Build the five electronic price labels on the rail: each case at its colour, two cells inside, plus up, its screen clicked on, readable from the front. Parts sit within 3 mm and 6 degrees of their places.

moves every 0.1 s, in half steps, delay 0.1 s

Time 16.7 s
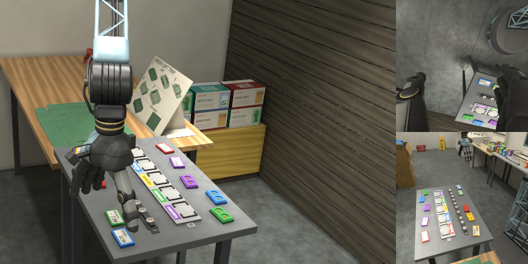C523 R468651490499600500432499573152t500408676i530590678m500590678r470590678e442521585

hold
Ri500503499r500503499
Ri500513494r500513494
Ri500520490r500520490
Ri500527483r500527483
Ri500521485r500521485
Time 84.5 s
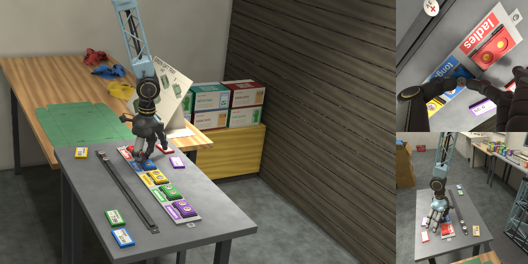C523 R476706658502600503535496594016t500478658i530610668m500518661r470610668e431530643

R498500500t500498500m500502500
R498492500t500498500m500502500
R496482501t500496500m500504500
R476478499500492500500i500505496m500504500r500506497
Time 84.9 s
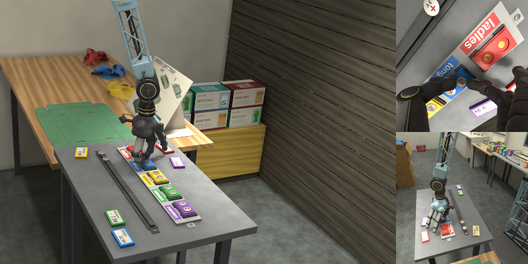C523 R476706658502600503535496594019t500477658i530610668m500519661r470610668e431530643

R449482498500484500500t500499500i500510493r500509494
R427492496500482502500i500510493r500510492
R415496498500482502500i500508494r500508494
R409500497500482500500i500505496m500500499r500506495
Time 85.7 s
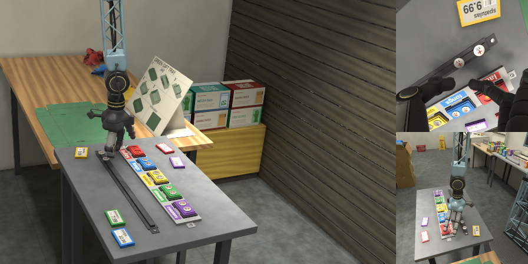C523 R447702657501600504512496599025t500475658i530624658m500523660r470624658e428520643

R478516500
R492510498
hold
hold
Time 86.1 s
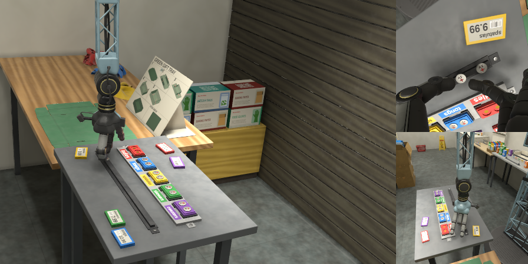C523 R441705657500600504507496600025t500475658i530624657m500523660r470624657e429522645

hold
R500512500
R498522500t500502500m500499500
R498518500t500505500m500495500
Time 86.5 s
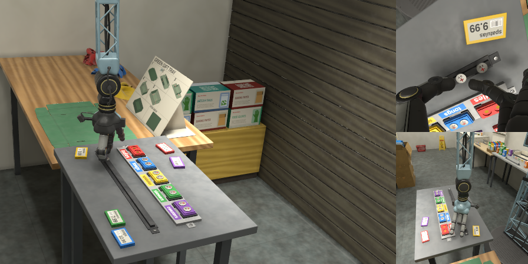C523 R441706657500600504507496600025t500475658i530624657m500523660r470624657e429523645

R500508500
Rt500504500m500495500
Rt500503500m500495500
Rt500499499m500498499
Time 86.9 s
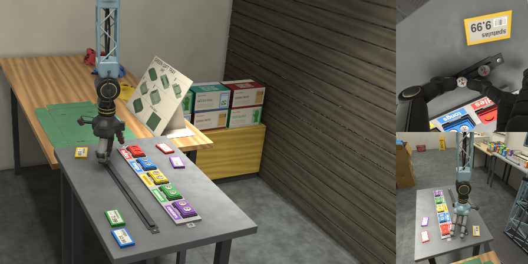C523 R441709657500600504507496600017t500479658i530624657m500519660r470624657e429525645

Rt500500498i500495504m500497498r500495504
R502492500t500502498i500493506m500496498r500493506
R507482503500502500500i500493506r500492506
R525472517500512500500i500493505r500493505
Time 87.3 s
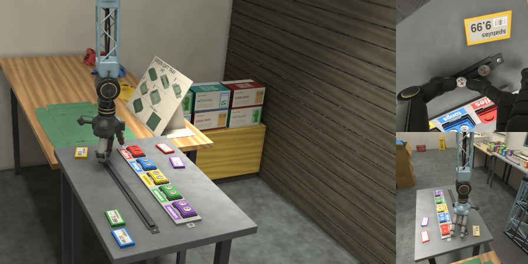C523 R441709657500600504507496600017t500478658i530622659m500518660r470622659e429524645

R547470531500520500500i500493505r500493505
R573480547500524500500
R587494557500524500500
R583502555500524500500
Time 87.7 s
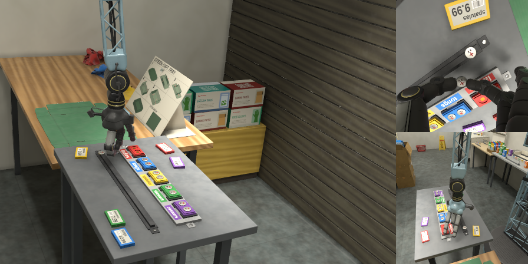C523 R451703663501600504520496598017t500478658i530613666m500518660r470612666e427521648

R571504546500522500500i500498501r500499501e484528540
R547506529500514500500e490530531
R527508519500504498500e498520512
R511508506e502510500
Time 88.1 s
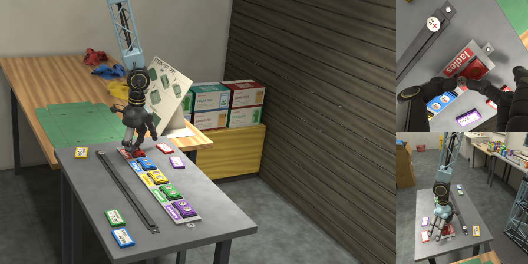C523 R466704673500600503535497594017t500478658i530610668m500518660r470611667e424527655

Re500500500
hold
hold
R500504500
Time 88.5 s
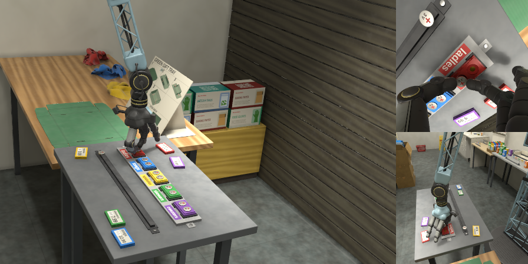C523 R467705673501600503535497594017t500478658i530610668m500518660r470611668e424529656

R502506500t500502500m500497499
R500508500t500501500m500499500
R500506500t500499500m500501500
R500504500
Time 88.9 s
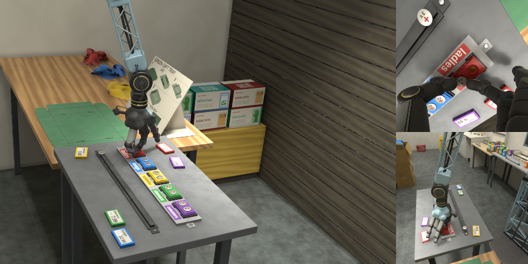C523 R468706674501600503535497594017t500478658i530610668m500518660r470611668e424530656

R500500500t500498500m500502500
R498490500t500496500i500507495m500505500r500507495
R494480499t500497500i500510493m500504500r500510492
R476478495500492500500i500510493r500511492
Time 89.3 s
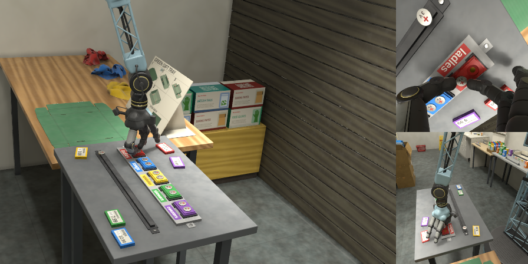C523 R467705674501600503535496594021t500476658i530611667m500520660r470612667e424530656

R454484493500484500500i500508494r500508494
R433492489500482500500i500505496
R421496485500482500500i500503497
R415500486500482502500i500502498r500501499
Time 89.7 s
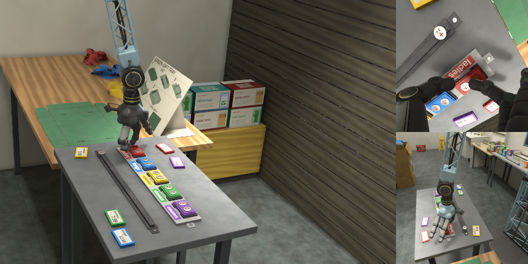C523 R459702672502600504526496597025t500475658i530623659m500523660r470624658e423523655

R415502486498482502500
R425506488498482500500
R437510490500482500500
R459514492
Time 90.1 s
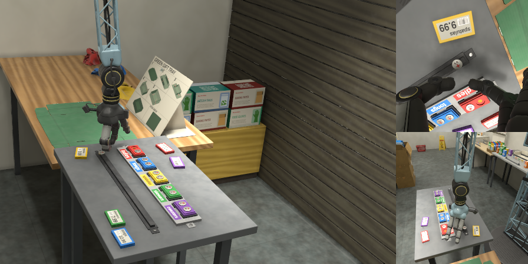C523 R441702669501600503512497599025t500474658i530624657m500523660r470623658e422520655

R481514494
R494510499
hold
hold
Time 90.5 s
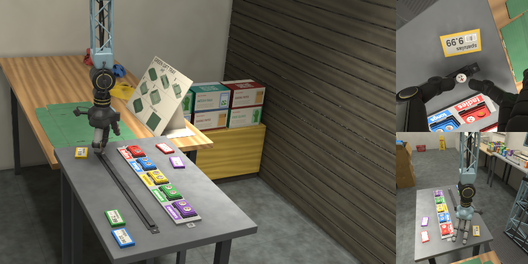C523 R435705668501600504508496600025t500474658i530624657m500523660r470623658e422522655

hold
R500512500
R498522500t500502500m500498500
R498520500t500505500m500495500
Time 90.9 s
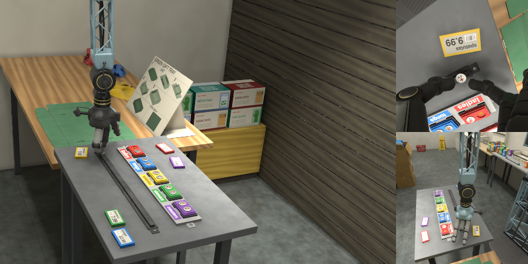C523 R435706668501600504508496600025t500474658i530624657m500523660r470623658e423522655

R498510498t500505500m500495500
Rt500504500m500495500
R500500500t500503500m500495500
Rt500500499i500499501m500497498r500500499
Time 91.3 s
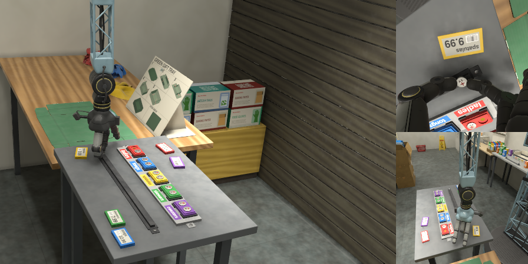C523 R435709668501600503508496600017t500478658i530624657m500519660r470623658e423525656

Ri500495505m500497498r500498502
R502492500i500493506r500497503
R507482503i500493506m500498499r500498502
R528472514500510500500t500502499m500497499r500498502
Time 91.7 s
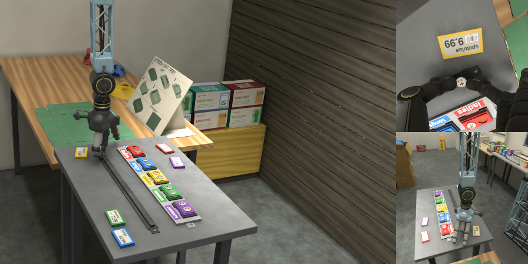C523 R435708668501600504508496600017t500478658i530621661m500518660r470620661e423524656

R550472524500520500500i500496503r500498502
R579482536500524500500
R594494542500524500500i500497502
R590500542500524500500i500497502
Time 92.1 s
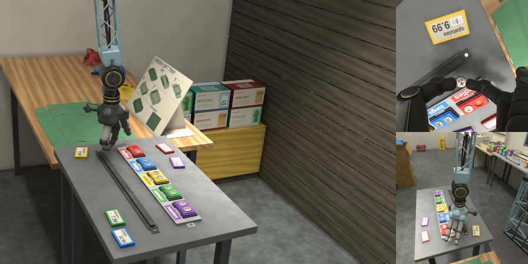C523 R443703672501600504517496598017t500478658i530616665m500517660r470618663e421522657

R574502537500522500500i500497502e491530525
R552506524500514500500e494528519
R530508514e498520510
R511508504
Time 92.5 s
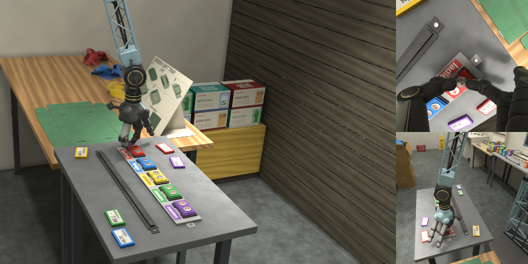C523 R462704681501600503534497594017t500478658i530612667m500517660r470616665e420528662

R504502501
hold
hold
R500504498
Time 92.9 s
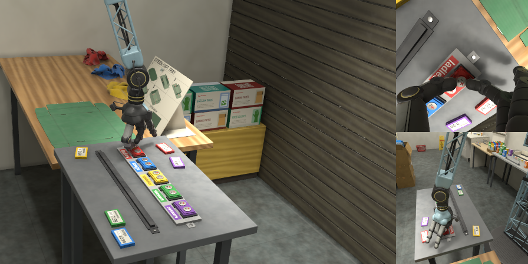C523 R463705681501600503534497594017t500478658i530612667m500517660r470616665e420529662

R500508498m500498499r500501499
R500508500t500501500m500499500r500501500
R500506500t500499500m500501500
Rr500501499
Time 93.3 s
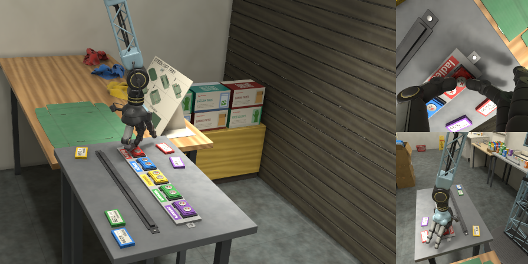C523 R464706681501600503534497594017t500478658i530612667m500517660r470615665e420530662

Rt500498500m500502500
R500490500t500496500i500505496m500505500r500504497
R502480500500504500500t500498500i500509493r500506495
R520478510500514500500i500510492r500506495
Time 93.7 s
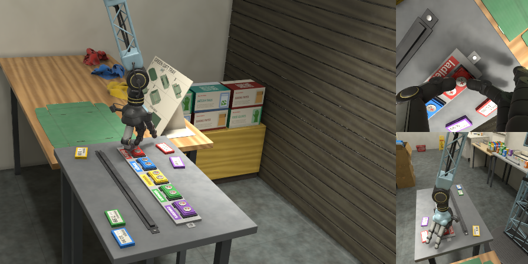C523 R463706681501600503534497594019t500476658i530612667m500519660r470616664e420530662

R541484520502526498500i500508494r500505496
R559492530502532500500t500497500i500505496m500504500r500503497
R573496532500534500500t500493500m500507500
R577498535500534498500t500493500m500508500r500502498
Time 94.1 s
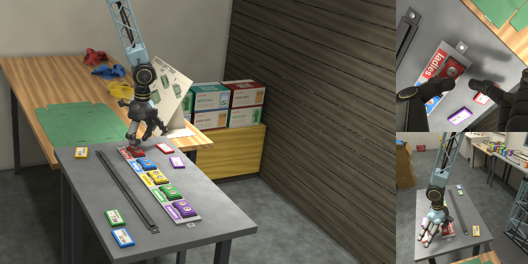C523 R471702685502600504550496587026t500474658i530624658m500523660r470623658e419531664

R575502535500532498500i500502498m500505500r500505496
R566510529502532498500
R554516525502532498500r500502498
R534518515502532498500
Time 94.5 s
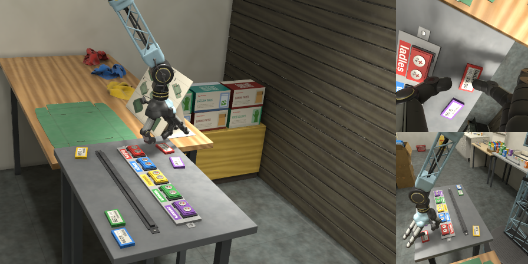C523 R487703692503600503570496572039t500468657i530622659m500531660r470624657e418542668

R515518507500530498500e487530516
R504510503500520498500
R500502502
hold
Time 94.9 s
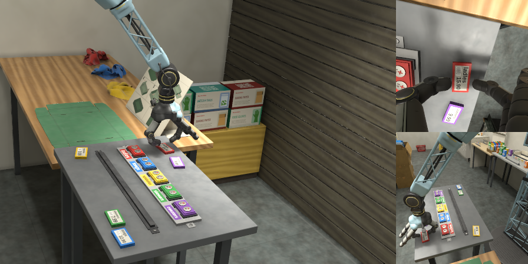C523 R492706694504600502583495555040t500467658i530622659m500531660r470624657e416550670

hold
R501512496
R503520494
R503520494
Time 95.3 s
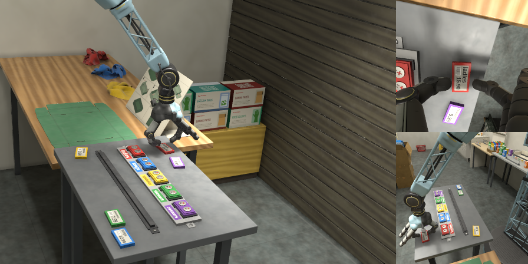C523 R492706694504600503583495555040t500467658i530622659m500531660r470624657e417550670

R502512498t500503500m500498500
R498508500t500506500m500495500
R498506500m500495500
Rm500495500
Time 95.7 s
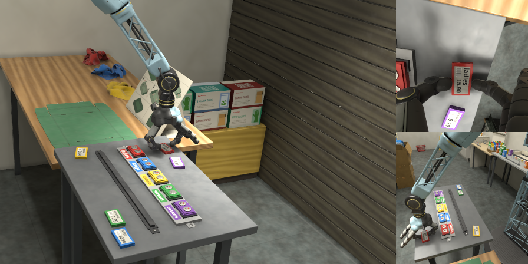C523 R493710693504600503583495555036t500469658i530622659m500529660r470624657e417553669

R500502500t500499500i500502498m500498499
Rt500500499i500499500m500496498r500496504
R500500500i500498502r500493506
R500494500i500498502m500497499
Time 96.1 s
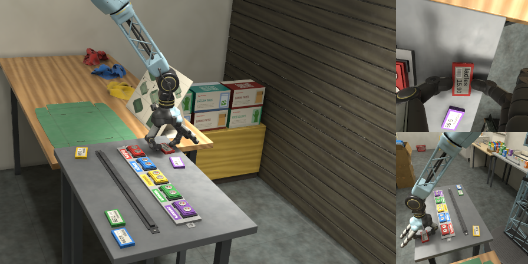C523 R493710693504600503583495555034t500470658i530621661m500527660r470623658e417554669

R496484497t500502499i500499500
R489466494500502500500i500499501r500496503
R478452486500506500500
R456458473500508500500i500496503r500496502
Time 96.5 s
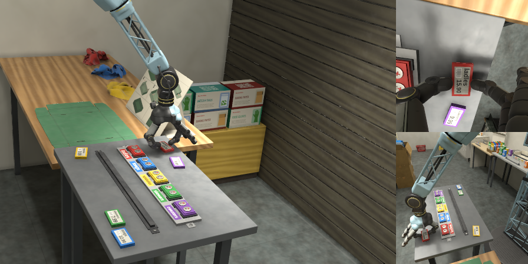C523 R492707693504600503584495555034t500470658i530617663m500527660r470617664e417549670

R437476459500508500500i500499501r500497502
R426490453500506500500r500496502
R426496451498506500500
R433502457498506502500
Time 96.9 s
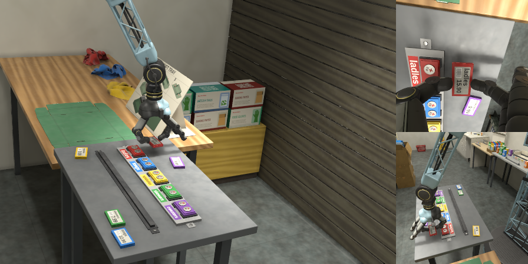C523 R481701686505600503586494550034t500470658i530614666m500527660r470613666e416534669

R444504465500506502500
R462508474500504502500
R478508486
R489506494
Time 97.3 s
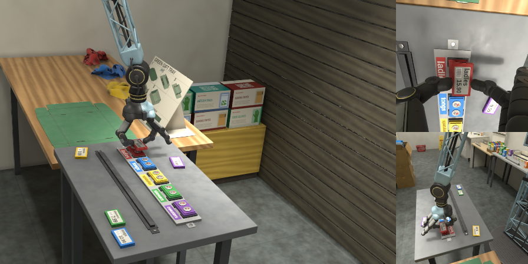C523 R467702677506600503588494547034t500470658i530617664m500527660r470610668e417527666

hold
hold
hold
R500506502r500501500e494508509
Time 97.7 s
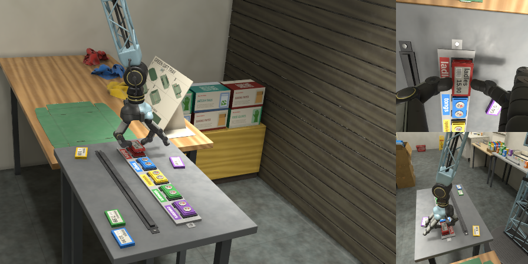C523 R466702677505600502588494547034t500470658i530617664m500527660r470610668e417527665

R498512502t500501500i500501499r500502499e494514511
R498514502500502500500m500498500r500502499e499512504
R502510500
R502508498i500502499m500499500r500501500
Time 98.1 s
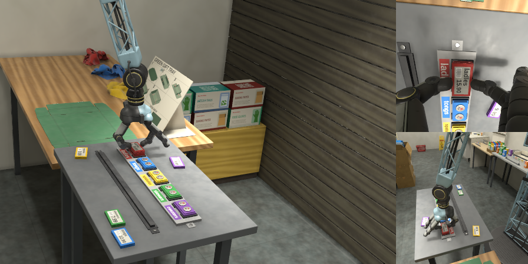C523 R465705677505600502589495546034t500470658i530615665m500527660r470612667e416530667

Rt500500499m500501500r500499501
Rt500499500
R498500500t500498500m500502500
R500492500497500504500
